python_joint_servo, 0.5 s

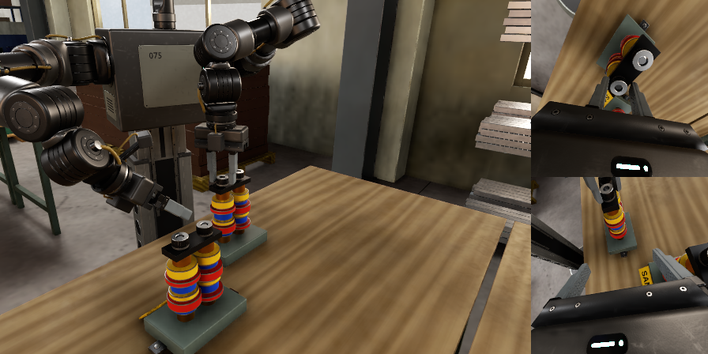R joints 94 46 -103 93 -50 42 -138, 518 -194 187, -22 71 -67, 96 29 0, 110. L joints 110 -7 -107 91 -70 19 141, 472 -41 197, 0 0 -100, 74 67 1, 36. Torso joints 758. Base. Camera 1176 -405 518, -76 52 -37, 56 83 2
right.servo_j([1.635, 0.805, -1.798, 1.617, -0.868, 0.737, -2.415])
right.gripper.move(0.110)
left.servo_j([1.925, -0.119, -1.871, 1.596, -1.224, 0.340, 2.459])
left.gripper.move(0.036)
torso.move(0.758)
base.move(0.000, 0.000, 0.000)

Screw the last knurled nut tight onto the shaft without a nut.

left.servo_j([1.897, -0.111, -1.829, 1.592, -1.267, 0.312, 2.826])
left.gripper.move(0.000)
